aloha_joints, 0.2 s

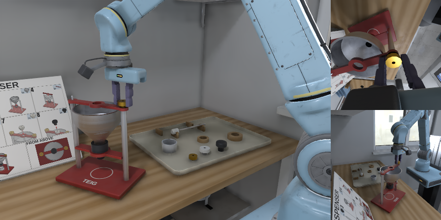R joints -21 23 3 98 -20 70 73, 509 198 251, 0 1 -100, -92 -38 0, 29. Torso joints 552. Base. Camera -119 508 441, 77 -57 -30, -59 -81 1
[-0.375, 0.393, 0.051, 1.706, -0.353, 1.222, 1.270, 0.40, 0.552, 0.000, 0.000, 0.000]

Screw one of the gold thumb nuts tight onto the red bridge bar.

[-0.418, 0.389, -0.024, 1.718, -0.318, 1.210, 1.702, 0.00, 0.553, 0.000, 0.000, 0.000]
